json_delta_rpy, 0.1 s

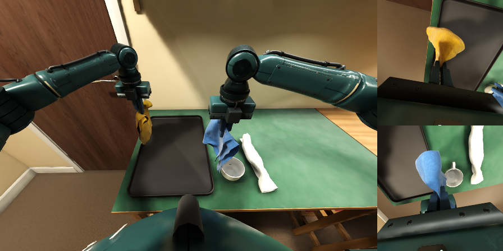R 406 -113 1012, -1 0 -100, 0 -100 0, 4. L 555 201 991, 1 2 -100, -1 -100 -2, 4. Base. Head 0 42. Camera 113 0 1306, 74 0 -67, 0 -100 0

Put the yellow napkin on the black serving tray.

{"right": {"grip": 0.00}, "left": {"position": {"x": 10.6, "y": 1.8, "z": -4.4}, "rotation": {"roll": 0.0, "pitch": -0.3, "yaw": 0.0}, "grip": 0.00}}
